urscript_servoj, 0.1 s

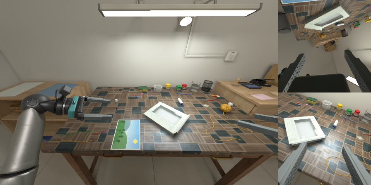R joints -16 38 63 132 -97 85 -21, 332 -379 241, 85 24 -47, 32 -94 10, 72. L joints 21 28 13 110 91 -92 127, 422 143 213, 34 -87 -36, 94 29 18, 80. Torso joints 147. Camera 100 1 481, 87 1 -50, 1 -100 0
servoj([-0.2765, 0.6677, 1.0938, 2.3041, -1.6897, 1.4762, -0.3691]) # right
rq_move(26) # right
servoj([0.3713, 0.4833, 0.2275, 1.9247, 1.5868, -1.6082, 2.2164]) # left
rq_move(0) # left
set_torso([0.147])

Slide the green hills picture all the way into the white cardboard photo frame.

servoj([-0.2963, 0.5356, 1.0535, 2.2908, -1.7036, 1.4303, -0.3538]) # right
rq_move(35) # right
servoj([0.4518, 0.4961, 0.1308, 1.8510, 1.5530, -1.6373, 2.0769]) # left
